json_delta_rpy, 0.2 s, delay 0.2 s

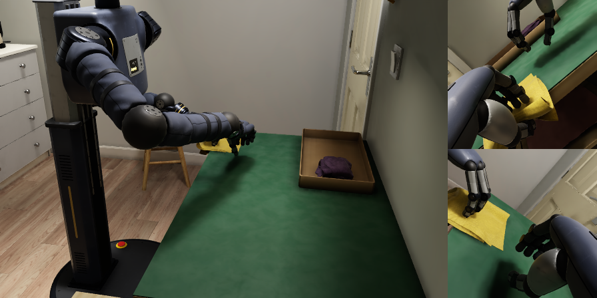R 445 16 846, 6 40 -91, 12 91 40, 30, tips 15 24 124, 21 69 125, 4 69 125, -13 70 121, -27 72 109. L 329 113 807, 45 -10 -89, -86 20 -46, 24, tips 15 -29 124, 21 -68 125, 4 -69 125, -12 -66 121, -28 -68 109. Base. Camera 605 -1211 1360, -15 91 -39, 99 17 1

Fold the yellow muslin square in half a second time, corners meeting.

{"left": {"position": {"x": -2.1, "y": 1.4, "z": 1.7}, "rotation": {"roll": -0.2, "pitch": -0.4, "yaw": 0.0}, "grip": 0.03, "thumb": {"thumb_x": -0.1, "thumb_y": -4.9, "thumb_z": -2.0}, "index": {"index_x": 0.0, "index_y": 1.8, "index_z": -0.3}, "middle": {"middle_x": 0.0, "middle_y": 2.7, "middle_z": -0.7}, "ring": {"ring_x": 0.0, "ring_y": 1.5, "ring_z": 0.0}}}
